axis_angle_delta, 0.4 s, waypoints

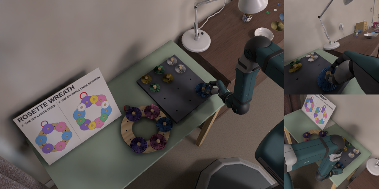R 537 -34 841, 66 46 -60, 57 -82 0, 4, tips 15 33 124, 16 59 125, 7 44 69. Base. Camera 117 671 2132, 40 -28 -87, -59 -81 -1

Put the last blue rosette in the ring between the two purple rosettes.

position: 0.0 0.8 3.6; rotation: -0.30 -0.45 0.84 0.8; gripper: 0.0; thumb: 0.1 1.1 -0.4; index: 0.1 -1.1 -0.4; middle: 0.0 0.0 -0.3
base: 0.0 0.0 0.0
